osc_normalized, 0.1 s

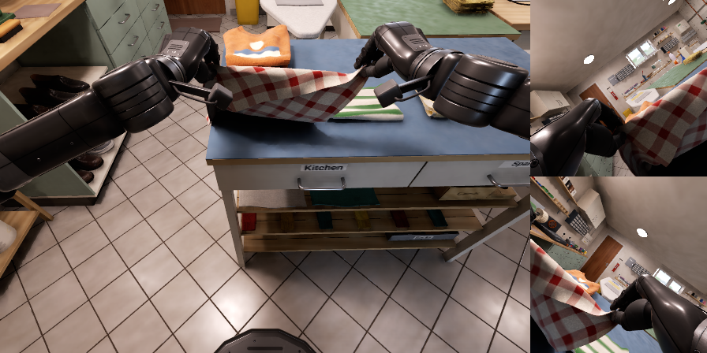R 597 -192 1055, 65 18 -74, 71 19 67, 0, tips 16 38 125, 22 51 126, 3 49 126, -13 47 122, -28 49 109. L 599 104 1046, 66 -14 -74, -73 16 -67, 0, tips 17 -43 122, 21 -58 125, 4 -57 124, -12 -54 122, -28 -56 110. Base. Head 0 46. Camera 124 -1 1308, 62 0 -79, 0 -100 0

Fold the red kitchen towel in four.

[-0.062, -0.001, -0.049, 0.000, 0.000, 0.000, 1.00, 0.000, 0.000, 0.000, 0.000, 0.000, 0.000, 0.000, 0.000, 0.000, 0.000, 0.000, 0.000, 0.000, 0.000, 0.000, -0.072, -0.001, -0.038, -0.003, 0.008, -0.004, 1.00, 0.000, 0.000, 0.000, 0.000, 0.000, 0.000, 0.000, 0.000, 0.000, 0.000, 0.000, 0.000, 0.000, 0.000, 0.000, 0.000, 0.000, 0.000, 0.000, 0.000]
